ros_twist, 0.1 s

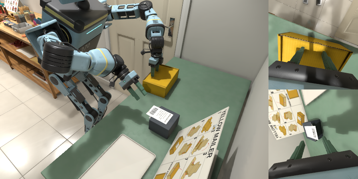R 558 -254 143, 75 -22 -62, -60 16 -79, 60. L 547 57 90, 1 1 -100, 13 99 1, 60. Base. Camera 766 -867 715, -28 72 -64, 93 37 0

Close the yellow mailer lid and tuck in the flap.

right_twist: {linear: {x: 0.042, y: -0.003, z: -0.075}, angular: {x: 0.00, y: 0.00, z: 0.04}}
right_gripper: {position: 0.060}
left_twist: {linear: {x: 0.007, y: 0.021, z: 0.101}, angular: {x: 0.00, y: 0.00, z: 0.00}}
left_gripper: {position: 0.060}
cmd_vel: {linear: {x: 0.000, y: 0.000}, angular: {z: 0.00}}
